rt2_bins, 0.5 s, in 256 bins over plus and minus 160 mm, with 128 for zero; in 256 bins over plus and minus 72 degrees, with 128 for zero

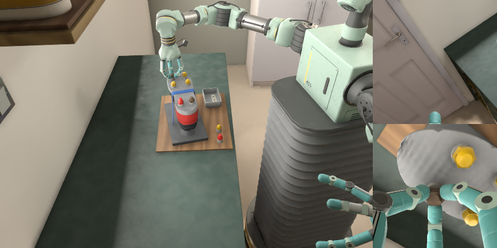R 552 -382 218, 0 0 -100, -2 100 0, 15, tips 0 -15 146, 14 7 146, -13 8 146. L 359 477 370, 89 -45 -7, -45 -89 -2, 142, tips 0 82 147, 71 -41 147, -71 -41 147. Base. Camera 679 778 927, -11 -75 -65, -98 20 -6

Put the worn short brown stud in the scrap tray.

0 128 129 128 128 128 233 255 128 128 128 128 128 128 128 128 128 128 128 128 128 128 128 0 128 128 128 128 128 128 128 128 128 128 128 128
